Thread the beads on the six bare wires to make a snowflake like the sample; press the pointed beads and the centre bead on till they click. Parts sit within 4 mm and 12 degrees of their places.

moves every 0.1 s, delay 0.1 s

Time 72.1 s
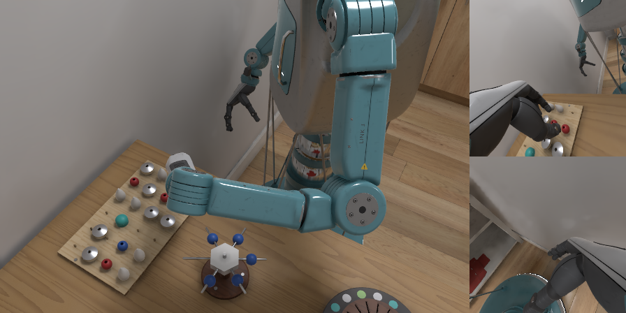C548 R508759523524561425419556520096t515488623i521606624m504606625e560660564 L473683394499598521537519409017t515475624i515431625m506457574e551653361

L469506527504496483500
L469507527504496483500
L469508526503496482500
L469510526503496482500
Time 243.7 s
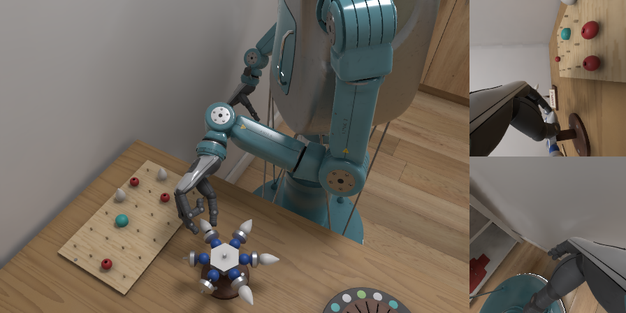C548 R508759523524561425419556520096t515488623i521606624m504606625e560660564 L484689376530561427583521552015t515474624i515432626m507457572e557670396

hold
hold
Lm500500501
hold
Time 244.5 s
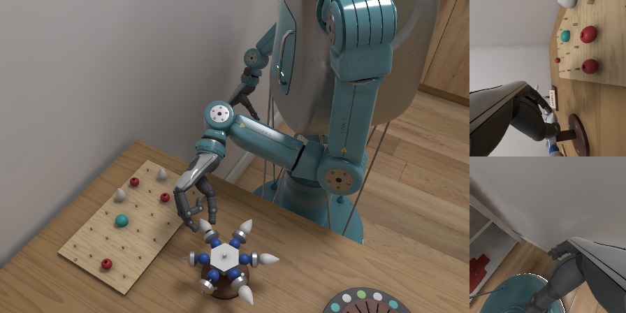C548 R508759523524561425419556520096t515488623i521606624m504606625e560660564 L483689376530561427583521552013t515473624i516434625m506457574e556670397

L501500499t500496500i500504500
L501500498t500497500i500504500
L501500497t500497500i499500500
L502501495t501489497i502512496m500500499
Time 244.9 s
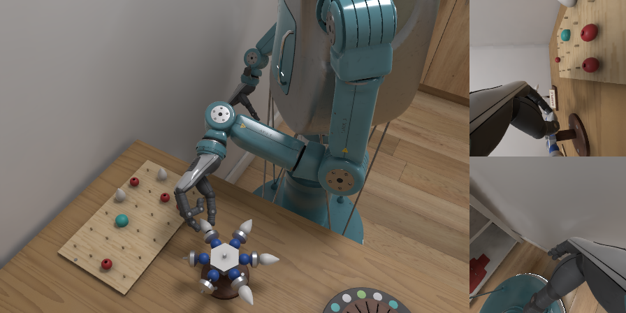C548 R508759523524561425419556520096t515488623i521606624m504606625e560660564 L484689376530562427583521552008t515470624i515438625m506457574e557670396

L504502493t503474490i505525489m500500497e506499502
L505502491t505461480i508538479e508499501
L506503489t504461479i508537478m500500497
Lt504461480i508537479m500500497
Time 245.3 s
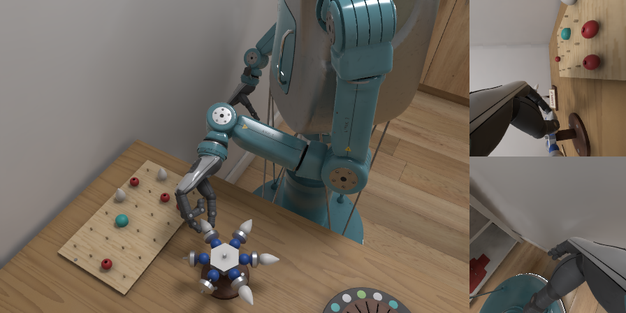C548 R508759524524561425419556520096t515488623i521606624m504606625e560660564 L484689375529562427583521551005t517468624i516440625m506456572e559669397

Lm500500497
L502502496m500500497
L499501502m500500497
L499501502
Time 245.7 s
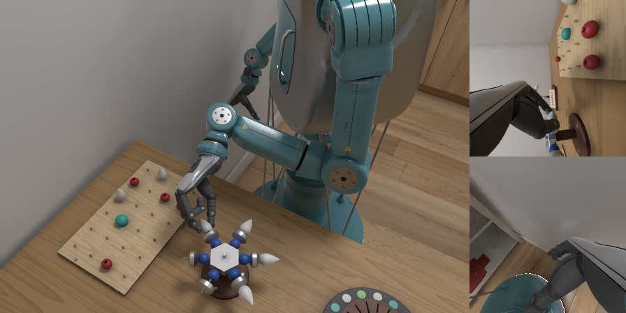C548 R508759523524561425419556520096t515488623i521606624m504606625e560660564 L484689375530562427583521552005t516468624i516440624m506456568e558670397

Lm500500497
hold
Lm500500497
hold
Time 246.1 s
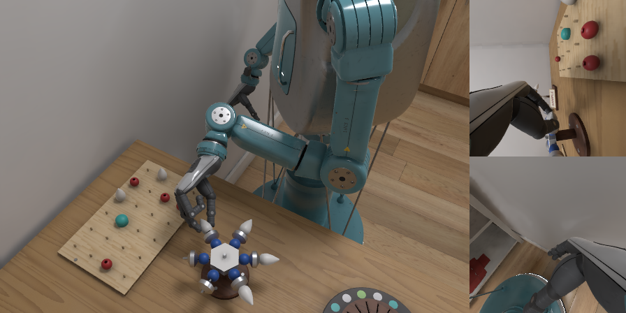C548 R508759523524561425419556520096t515488623i521606624m504606625e560660564 L484689375530561427583521552005t516468624i516440625m506456565e558670398

hold
Lm500499498
hold
Lt505465483i507534482
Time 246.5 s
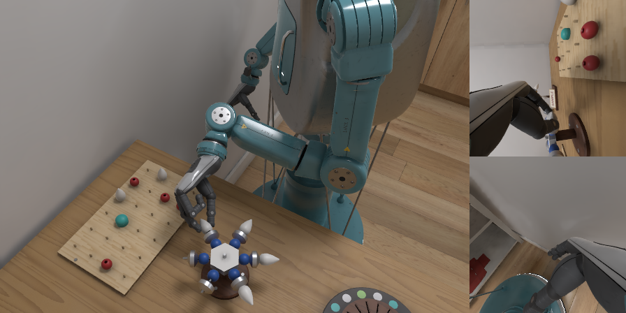C548 R508759523524561425419556520096t515488623i521606624m504606625e560660564 L484689375530561427583521552006t516468624i516440625m506455563e558670398

Lt504472488i505528487m500499499
L500500500t503479492i504521491
L499500501t502486496i502514495
Lt502490497i501511497
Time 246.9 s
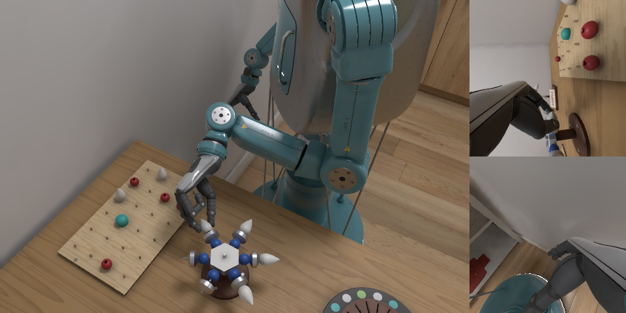C548 R508759523524561425419556520096t515488623i521606624m504606625e560660564 L484689375530561427583521552007t516468624i517439625m506454562e558670398

L498500503t501492498i500509498
L498500504t502493498i501507498
Lt502495499i501506498m500500501
Lt502496499i501505498
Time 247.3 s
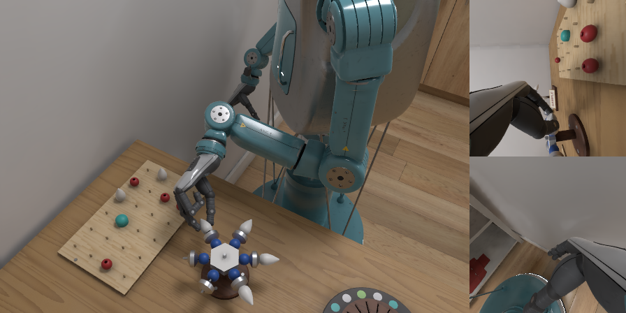C548 R508759523524561425419556520096t515488623i521606624m504606625e560660564 L483689376530561427583521552007t516468624i516440625m506455562e557670398

Li500504499m500501502
Lt501497499i500503499m500501503
hold
Li500504499m500500502
